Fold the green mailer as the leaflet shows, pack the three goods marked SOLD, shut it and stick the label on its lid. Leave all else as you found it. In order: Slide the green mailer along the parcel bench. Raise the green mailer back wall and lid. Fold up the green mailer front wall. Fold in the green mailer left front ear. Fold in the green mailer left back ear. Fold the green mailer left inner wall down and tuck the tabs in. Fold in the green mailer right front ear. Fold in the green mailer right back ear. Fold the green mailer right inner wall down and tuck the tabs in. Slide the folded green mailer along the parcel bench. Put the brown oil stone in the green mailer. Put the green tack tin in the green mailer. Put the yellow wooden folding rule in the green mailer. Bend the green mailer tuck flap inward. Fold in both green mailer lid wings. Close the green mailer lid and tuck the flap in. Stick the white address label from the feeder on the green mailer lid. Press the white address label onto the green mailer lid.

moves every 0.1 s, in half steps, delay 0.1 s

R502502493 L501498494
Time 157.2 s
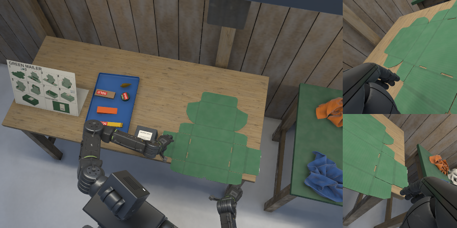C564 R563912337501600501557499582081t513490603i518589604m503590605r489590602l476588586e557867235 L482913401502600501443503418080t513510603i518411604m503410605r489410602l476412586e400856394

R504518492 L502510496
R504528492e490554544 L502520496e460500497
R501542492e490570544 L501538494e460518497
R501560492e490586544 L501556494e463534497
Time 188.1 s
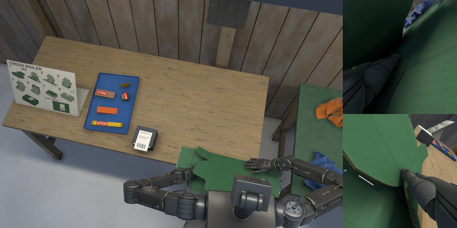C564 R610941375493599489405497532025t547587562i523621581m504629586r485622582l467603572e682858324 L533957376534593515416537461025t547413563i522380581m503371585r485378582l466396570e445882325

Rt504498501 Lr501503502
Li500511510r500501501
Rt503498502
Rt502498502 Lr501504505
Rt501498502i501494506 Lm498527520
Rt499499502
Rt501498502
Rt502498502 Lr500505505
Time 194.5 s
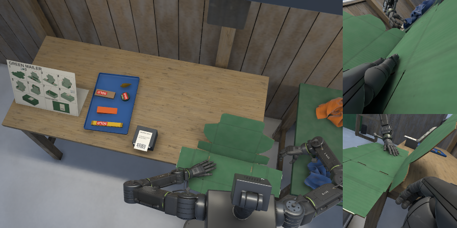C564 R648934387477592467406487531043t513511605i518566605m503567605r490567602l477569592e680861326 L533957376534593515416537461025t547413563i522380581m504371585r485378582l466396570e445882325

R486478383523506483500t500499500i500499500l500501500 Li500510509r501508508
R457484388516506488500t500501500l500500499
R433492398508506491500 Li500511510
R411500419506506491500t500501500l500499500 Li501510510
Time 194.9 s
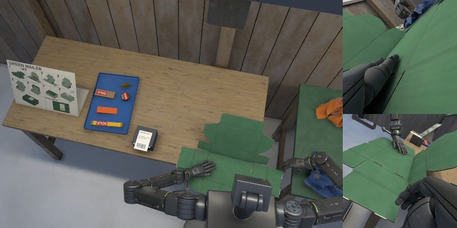C564 R646931370485597479406492534040t513512605i518565605m503566605r490566602l477568592e688852305 L533957376534593515416537461025t547413563i522380581m503371585r485378582l466396570e445882325

R391506446509506488500 Lr501509508
R369508480513502483500
R353508509519500481500e476542617 Li500511511
R344510528522500479500
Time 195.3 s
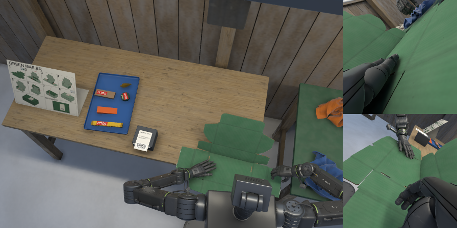C564 R628931362492598484407498536040t513513605i518565605m503566605r490566602l477567592e689850300 L533957376534593515416537461025t547413563i522380581m503371585r485378582l466396570e445882325

R348508532522500479500 Lr501510509
R367508528519498481500
R389508524517496485500e440588614 Li501511510
R405508523515496487500e434634569
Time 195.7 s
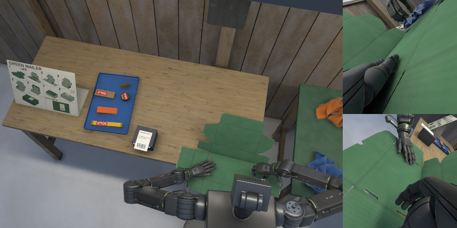C564 R605932368503600495407505535040t513513605i518565605m503566605r490566602l477567592e685856317 L533957376534593515416538461025t547413563i522380582m503371585r485379582l466396570e445882325

R405508523515500487500e410674544
R388508530515502484500e373698544 Lm499526519
R389518534515504484500e357678548
R421542531509506488500e380624543
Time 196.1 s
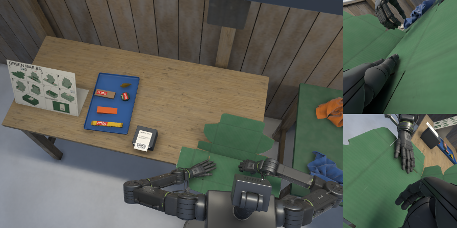C564 R588932373511599504406509533040t513513605i518565605m503566605r490566602l477567592e674878323 L533957376534593515416537461025t547413563i522380582m504371586r485379582l466396570e445882325

R461564524e418572530 Lr501509509
R491574514e443546514
R502566506e456536508 L502530479
R503544500e464526512 L502510479i500510510
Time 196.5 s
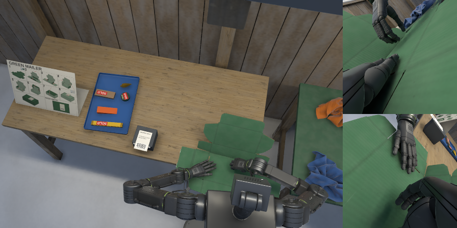C564 R581941378515599506407511536040t513513605i518565605m503566605r490566602l477567592e661895324 L533957376534593515416537461025t547413563i523380581m504371585r485379582l466396570e445882325

R503526498 L501490477i500510509m498526519
R505520496 L501472477m498525518r501508508
Ri500503501 L502470456i499507506m497521515r500506506
L505482399488492504500i499498498m497515510r499497497
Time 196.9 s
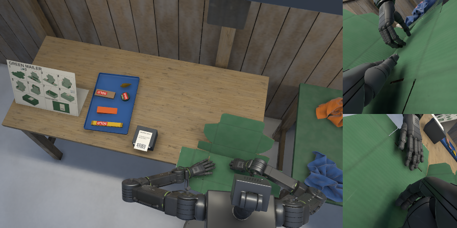C564 R580943378513599507407510536038t513513605i518563604m503566605r490566602l477567592e660898321 L533952377531594514416534458013t547413563i523389590m504384597r486387590l466396570e444879326

Ri500505501 L508494345490492503500i499492493m499506503r499494494
Ri500506501 L508500315492492503500i500491492m501500500r499493494e487516425
Ri500507502 L507502311497492502500i500494494m502483488r500494494e491514417
Ri500507502 L508502318501492502500i500497497m502480485e496512416
